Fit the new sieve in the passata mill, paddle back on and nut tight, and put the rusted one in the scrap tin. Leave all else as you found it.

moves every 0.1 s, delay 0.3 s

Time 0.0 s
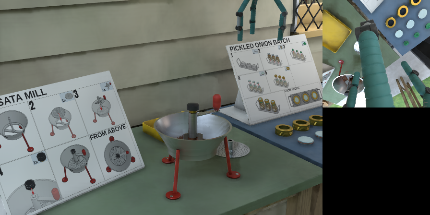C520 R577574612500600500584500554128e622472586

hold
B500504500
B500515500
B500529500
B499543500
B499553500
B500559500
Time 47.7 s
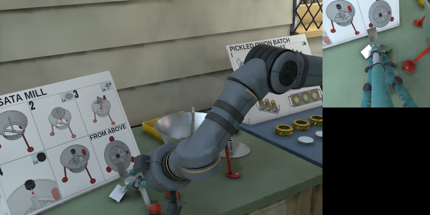C520 R487639500454554570551451571022e558563477

hold
hold
hold
R500500500500500500510
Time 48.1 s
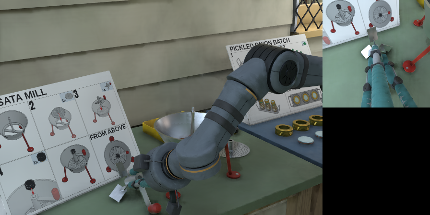C520 R487639500454554570551451571022e558563477

hold
R501500500
hold
hold
hold
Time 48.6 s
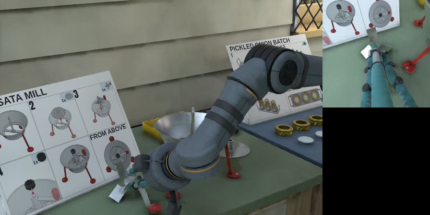C520 R487638500454554570551451571029e558563477

R505495493500500500510
R509488485
R513482479499500499500
R514477481497500497500
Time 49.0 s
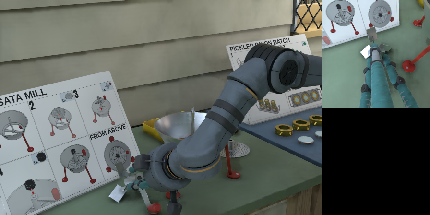C520 R487638500454554570551451571032e558563477

R514468488491500494500
R514460499486501491500
R517458514483501489500
R521462525483500488500
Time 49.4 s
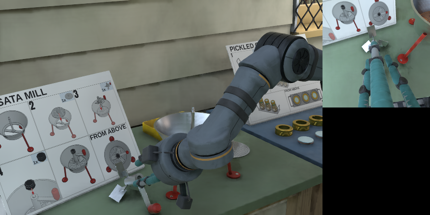C520 R493630492455558568549452573042e562556474

R523468533482501488500
R524474537482501488500
R524478541482501488500
R524481542483501488500
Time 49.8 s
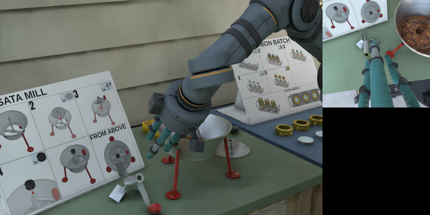C520 R501613499465578552542464583042e569534489

R524482544482501488500
R524484543482500488500
R523487543483500489500
R522491540484500489500
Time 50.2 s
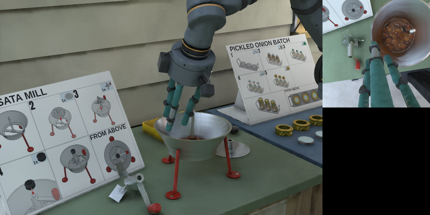C520 R511604516480593530538479590042e577520513

R517500531487500491500
R512510522490501493500
R506522511
R502533504
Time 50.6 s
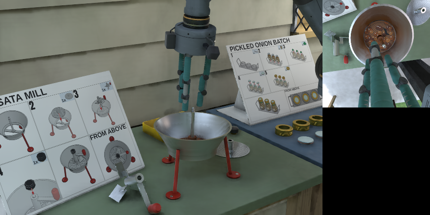C520 R521599533495600506536496593042e582517533

R500541500
R500544501500500500494
R500539501
R500532500
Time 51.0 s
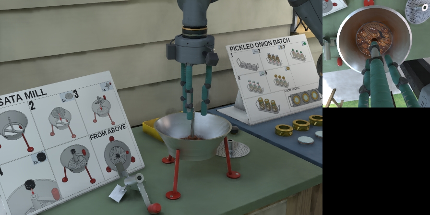C520 R523610537500600500536500593042e580519539

R500524499
R500518500500500501479
R499509501
hold
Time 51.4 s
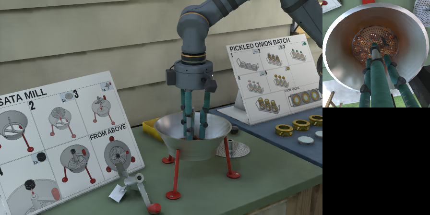C520 R523626537501600500536500593036e575523540

R500500500
hold
hold
R500500500500500500492
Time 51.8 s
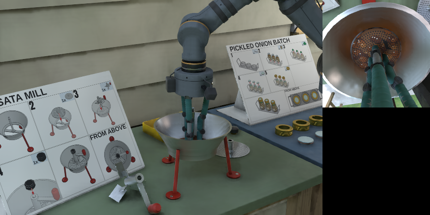C520 R523629537500600500536500593022e573524540

hold
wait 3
R500489500
R500477500
R500467499
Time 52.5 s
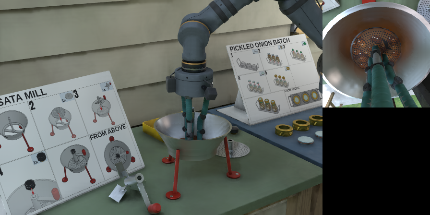C520 R523629537500600500536500593022e573524540

R501462499
R500460500
R500460500
R500461500
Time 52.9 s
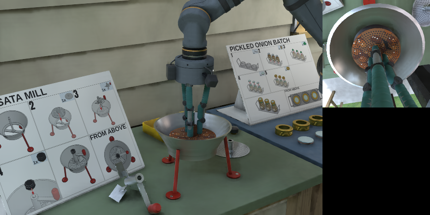C520 R523619537499600500536500593022e576522540

R500462501
R500467507
R499474515
R497488530
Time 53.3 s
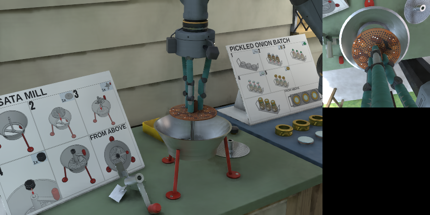C520 R523599537499600500536500593022e582517539

R496502543
R496512550
R496517551
R496520550
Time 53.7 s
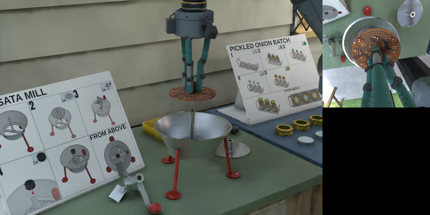C520 R522593546500600500536500593022e581518542

R496522549
R496522549
R496523549
R496523549
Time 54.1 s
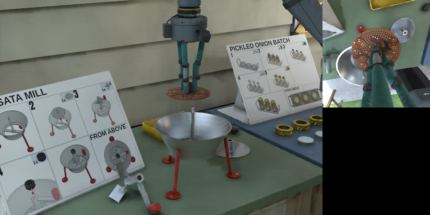C520 R520602570500600500536500593022e577524556

R496524548
R496526547
R496528545
R496532543
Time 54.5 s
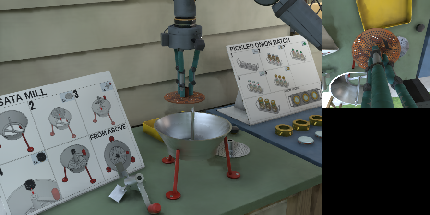C520 R519611588501600499536500593022e573530565

R496535539
R497537531
R497537523
R497529512
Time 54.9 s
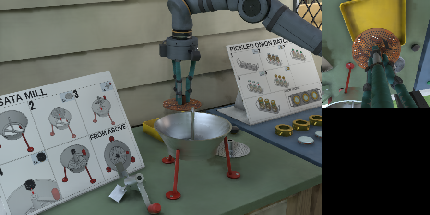C520 R517626609501600499536500593022e568548580

R498520505
R499510501
hold
hold
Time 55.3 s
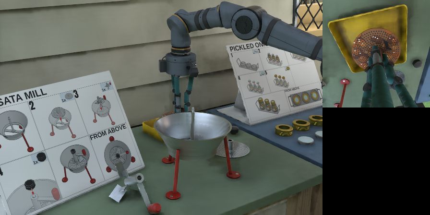C520 R516638616500600500536500593022e566557585

hold
hold
R500502499
R500504499
R500505500
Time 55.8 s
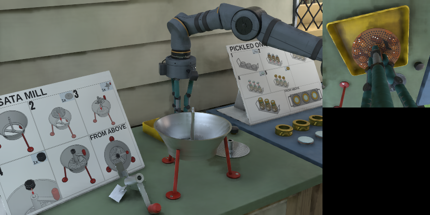C520 R516640616500600500536500593022e566558585

R500505500
R500506500
R500506500
R500505500
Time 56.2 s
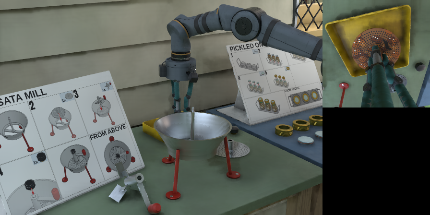C520 R516642616500600500536500593021e566558585

R500505500
R500505500
R500505500
R500505500
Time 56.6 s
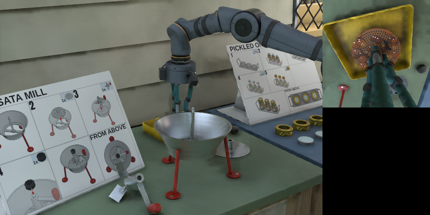C520 R516644616500600500536500593021e565559585

R500505500
R500505500
R500506500
R500506500
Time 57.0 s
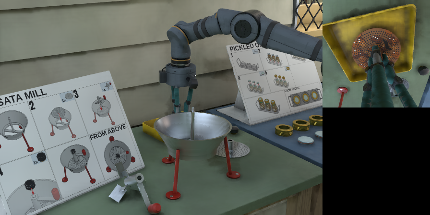C520 R516646616500600500536500593021e565560585

R500505500
R500505500
R500505500
R500505500
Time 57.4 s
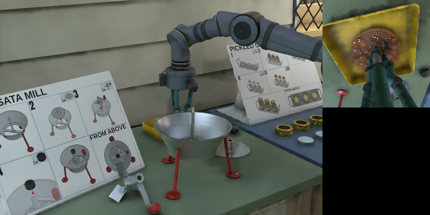C520 R516649616500600500536500593021e565561585

R500505500
R500500500
hold
hold
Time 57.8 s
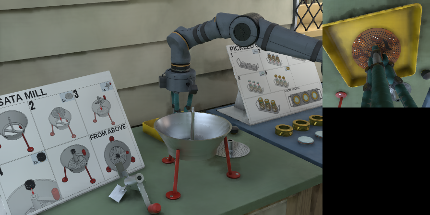C520 R516651616500600500536500593021e565563586

hold
hold
hold
R500500500500500500511
